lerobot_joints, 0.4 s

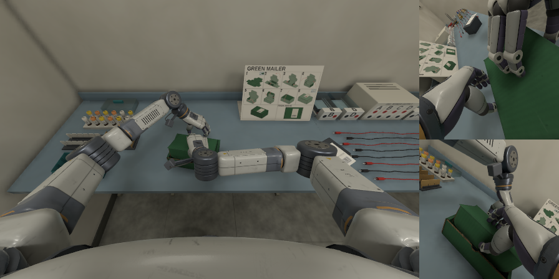R joints 58 18 -92 115 3 -83 91, 476 77 111, 28 19 -94, 94 15 31, 55, tips 16 13 125, 21 83 125, 4 84 125, -13 79 122, -28 81 109. L joints 58 21 -60 65 89 -73 -65, 594 58 68, 0 0 -100, 10 99 0, 50, tips 14 -14 124, 21 -79 125, 4 -80 125, -13 -80 122, -27 -82 109. Torso joints 731. Base. Head 0 52. Camera 124 0 636, 62 0 -79, 0 -100 0
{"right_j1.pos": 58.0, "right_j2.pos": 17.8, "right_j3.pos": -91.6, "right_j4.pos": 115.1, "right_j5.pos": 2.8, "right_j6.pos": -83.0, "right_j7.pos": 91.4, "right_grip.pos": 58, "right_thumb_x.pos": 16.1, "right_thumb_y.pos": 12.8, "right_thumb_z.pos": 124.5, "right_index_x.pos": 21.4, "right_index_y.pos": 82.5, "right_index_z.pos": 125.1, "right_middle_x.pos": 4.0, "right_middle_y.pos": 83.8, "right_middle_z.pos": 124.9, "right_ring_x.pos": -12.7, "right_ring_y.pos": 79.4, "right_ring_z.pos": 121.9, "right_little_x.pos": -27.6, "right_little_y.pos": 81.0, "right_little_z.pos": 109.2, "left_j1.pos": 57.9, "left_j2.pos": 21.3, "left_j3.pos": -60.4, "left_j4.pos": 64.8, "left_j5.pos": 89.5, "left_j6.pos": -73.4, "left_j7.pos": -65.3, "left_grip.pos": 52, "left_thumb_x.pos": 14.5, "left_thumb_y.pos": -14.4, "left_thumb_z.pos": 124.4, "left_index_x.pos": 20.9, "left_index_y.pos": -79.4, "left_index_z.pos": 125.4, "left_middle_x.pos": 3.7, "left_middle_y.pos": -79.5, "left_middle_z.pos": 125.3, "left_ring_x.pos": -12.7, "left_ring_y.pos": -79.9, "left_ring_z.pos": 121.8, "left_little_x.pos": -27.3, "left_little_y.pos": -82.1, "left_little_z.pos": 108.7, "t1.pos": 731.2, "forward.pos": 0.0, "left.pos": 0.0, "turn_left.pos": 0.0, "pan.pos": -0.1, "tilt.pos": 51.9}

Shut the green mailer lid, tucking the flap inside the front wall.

{"right_j1.pos": 58.1, "right_j2.pos": 17.2, "right_j3.pos": -90.0, "right_j4.pos": 113.9, "right_j5.pos": 8.3, "right_j6.pos": -83.1, "right_j7.pos": 89.7, "right_grip.pos": 57, "right_thumb_x.pos": 15.1, "right_thumb_y.pos": 13.8, "right_thumb_z.pos": 124.5, "right_index_x.pos": 21.0, "right_index_y.pos": 83.4, "right_index_z.pos": 125.1, "right_middle_x.pos": 3.8, "right_middle_y.pos": 83.4, "right_middle_z.pos": 125.7, "right_ring_x.pos": -12.7, "right_ring_y.pos": 79.1, "right_ring_z.pos": 121.8, "right_little_x.pos": -27.7, "right_little_y.pos": 80.8, "right_little_z.pos": 109.2, "left_j1.pos": 57.9, "left_j2.pos": 21.3, "left_j3.pos": -60.4, "left_j4.pos": 64.8, "left_j5.pos": 89.5, "left_j6.pos": -73.5, "left_j7.pos": -65.3, "left_grip.pos": 52, "left_thumb_x.pos": 14.6, "left_thumb_y.pos": -14.5, "left_thumb_z.pos": 124.5, "left_index_x.pos": 20.9, "left_index_y.pos": -78.5, "left_index_z.pos": 125.4, "left_middle_x.pos": 3.7, "left_middle_y.pos": -79.5, "left_middle_z.pos": 125.2, "left_ring_x.pos": -12.7, "left_ring_y.pos": -80.0, "left_ring_z.pos": 121.8, "left_little_x.pos": -27.3, "left_little_y.pos": -82.1, "left_little_z.pos": 108.7, "t1.pos": 730.9, "forward.pos": 0.0, "left.pos": 0.0, "turn_left.pos": 0.0, "pan.pos": -0.2, "tilt.pos": 51.9}
